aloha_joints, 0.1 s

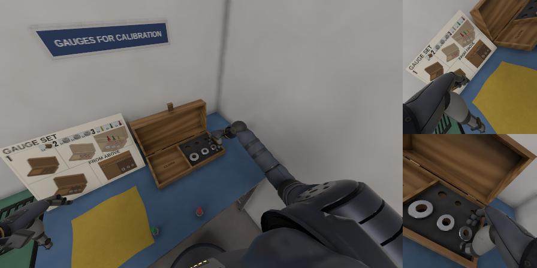R joints 12 34 -3 95 44 -68 2, 549 -334 42, -2 16 -99, 99 11 0, 49, tips 15 15 125, 23 77 125, 6 82 126, -10 40 64, -22 40 57. L joints 42 89 -60 133 52 -47 44, 419 316 153, 0 0 -100, -97 23 0, 96, tips 15 12 123, 21 -105 125, 4 -107 126, -13 -107 122, -28 -105 102. Torso joints 790. Base. Camera 123 -36 644, 64 -32 -70, -45 -89 0
[0.734, 1.552, -1.048, 2.315, 0.906, -0.828, 0.761, 1.00, 0.015, 0.012, 0.123, 0.021, -0.105, 0.125, 0.004, -0.107, 0.126, -0.013, -0.107, 0.122, -0.028, -0.105, 0.102, 0.215, 0.591, -0.045, 1.663, 0.761, -1.194, 0.033, 0.51, 0.015, 0.015, 0.125, 0.023, 0.077, 0.125, 0.006, 0.082, 0.126, -0.010, 0.040, 0.064, -0.022, 0.040, 0.057, 0.790, 0.000, 0.000, 0.000]

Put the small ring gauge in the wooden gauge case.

[0.734, 1.553, -1.048, 2.316, 0.906, -0.827, 0.761, 1.00, 0.015, 0.012, 0.123, 0.021, -0.105, 0.124, 0.004, -0.106, 0.125, -0.013, -0.107, 0.122, -0.028, -0.104, 0.102, 0.260, 0.635, -0.048, 1.682, 0.762, -1.245, 0.029, 0.40, 0.015, 0.021, 0.125, 0.024, 0.072, 0.125, 0.006, 0.073, 0.125, -0.010, 0.040, 0.066, -0.021, 0.039, 0.060, 0.790, 0.000, 0.000, 0.000]
